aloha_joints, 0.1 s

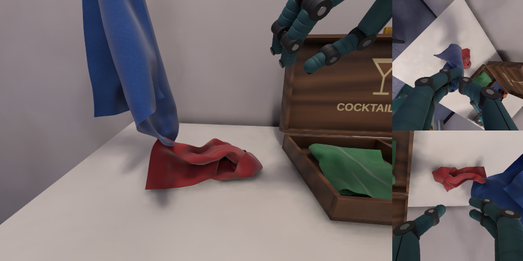R joints 133 73 -121 126 96 -25 -41, 452 -92 215, 40 50 -77, -50 82 28, 39, tips 0 -29 146, 12 27 147, -12 27 147. L joints 115 65 -61 97 109 -99 -163, 453 143 394, 27 -16 -95, 65 -70 30, 0, tips 0 -1 144, 12 -1 145, -12 -6 149. Torso joints 481. Base. Head 6 22. Camera 201 9 214, 92 9 -37, 10 -99 0
[2.011, 1.139, -1.061, 1.687, 1.896, -1.722, -2.852, 0.00, 0.000, -0.001, 0.144, 0.012, -0.001, 0.145, -0.012, -0.006, 0.149, 2.319, 1.281, -2.105, 2.191, 1.683, -0.442, -0.717, 0.31, 0.000, -0.029, 0.146, 0.012, 0.027, 0.147, -0.012, 0.027, 0.147, 0.481, 0.000, 0.000, 0.000, 0.101, 0.381]

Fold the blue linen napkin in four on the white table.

[2.011, 1.139, -1.061, 1.687, 1.896, -1.722, -2.854, 0.00, 0.000, -0.022, 0.130, 0.012, 0.014, 0.137, -0.012, 0.017, 0.136, 2.319, 1.282, -2.104, 2.191, 1.683, -0.441, -0.717, 0.31, 0.000, -0.029, 0.146, 0.012, 0.027, 0.147, -0.012, 0.028, 0.147, 0.481, 0.000, 0.000, 0.000, 0.101, 0.381]
